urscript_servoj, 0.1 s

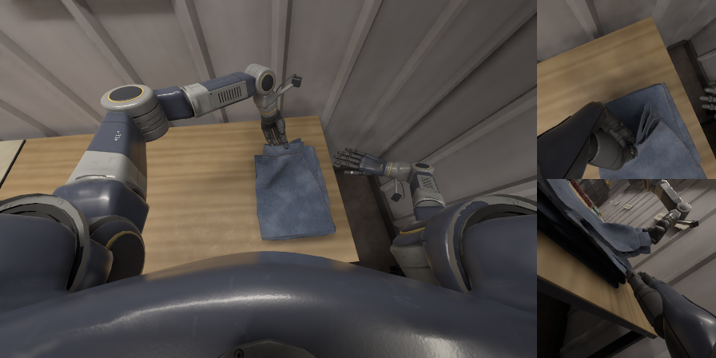R joints 70 42 -68 35 111 -84 -134, 454 -357 861, 37 37 -85, 20 86 46, 29, tips 56 104 74, 27 143 97, 4 153 102, -18 145 98, -40 123 86. L joints 8 77 -93 60 96 -75 68, 473 -61 1020, -68 -38 -63, -65 -8 76, 2, tips 15 -33 126, 21 -51 126, 4 -50 127, -13 -48 122, -27 -48 109. Torso joints 727. Base. Head 0 66. Camera 94 -2 1564, 41 0 -91, 0 -100 0
servoj([1.2165, 0.7304, -1.1828, 0.6061, 1.9312, -1.4666, -2.3345]) # right
rq_move(177) # right
set_thumb([0.056, 0.104, 0.074]) # right
set_index([0.027, 0.143, 0.097]) # right
set_middle([0.004, 0.153, 0.102]) # right
set_ring([-0.018, 0.145, 0.098]) # right
set_little([-0.040, 0.123, 0.086]) # right
servoj([0.1447, 1.3371, -1.6221, 1.0419, 1.6825, -1.3019, 1.1872]) # left
rq_move(249) # left
set_thumb([0.015, -0.033, 0.126]) # left
set_index([0.021, -0.051, 0.126]) # left
set_middle([0.004, -0.050, 0.127]) # left
set_ring([-0.013, -0.048, 0.122]) # left
set_little([-0.027, -0.048, 0.109]) # left
set_torso([0.727])
set_base([0.000, 0.000, 0.0000])
set_head([0.0015, 1.1499])

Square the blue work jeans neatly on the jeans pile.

set_thumb([0.056, 0.104, 0.075]) # right
set_ring([-0.017, 0.145, 0.098]) # right
set_little([-0.040, 0.122, 0.085]) # right
servoj([0.1308, 1.3232, -1.6193, 0.9987, 1.6800, -1.2983, 1.1584]) # left
rq_move(255) # left
set_thumb([0.017, -0.054, 0.118]) # left
set_index([0.020, -0.040, 0.121]) # left
set_middle([0.005, -0.042, 0.123]) # left
set_ring([-0.013, -0.047, 0.122]) # left
